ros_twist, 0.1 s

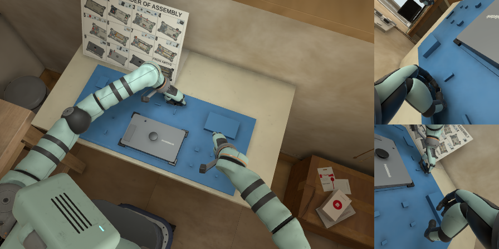R 492 -228 95, 0 0 -100, 91 42 0, 14, tips 14 21 90, 14 58 92, 5 37 63. L 635 -20 5, 0 0 -100, -17 99 0, 4, tips 15 -27 90, 15 -50 91, 6 -36 61. Base. Camera 197 -206 996, 35 10 -93, 36 -93 3

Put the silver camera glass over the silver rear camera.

right_twist: {linear: {x: 0.000, y: 0.000, z: 0.000}, angular: {x: 0.00, y: 0.00, z: 0.00}}
right_gripper: {position: 0.014}
right_thumb: {thumb_x: 0.000, thumb_y: 0.000, thumb_z: 0.000}
right_index: {index_x: 0.000, index_y: 0.000, index_z: 0.000}
right_middle: {middle_x: 0.000, middle_y: 0.000, middle_z: 0.000}
left_twist: {linear: {x: 0.000, y: 0.000, z: 0.000}, angular: {x: 0.00, y: 0.00, z: 0.00}}
left_gripper: {position: 0.000}
left_thumb: {thumb_x: 0.000, thumb_y: 0.000, thumb_z: 0.000}
left_index: {index_x: 0.002, index_y: 0.015, index_z: 0.003}
left_middle: {middle_x: 0.000, middle_y: 0.000, middle_z: -0.013}
cmd_vel: {linear: {x: 0.000, y: 0.000}, angular: {z: 0.00}}
